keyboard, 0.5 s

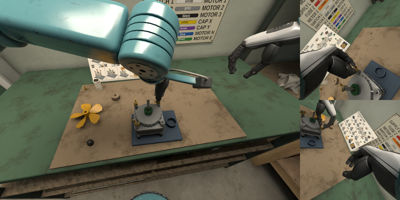R 288 197 300, 0 100 0, -71 0 71, 24, tips 15 28 125, 23 66 126, 6 67 126. L 29 254 248, 0 100 0, -14 0 -99, 7, tips 15 -36 124, 24 -58 126, 6 -58 126. Base. Head 0 48. Camera 400, 0 74 67, 100 0 0

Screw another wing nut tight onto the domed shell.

L> r1 q35
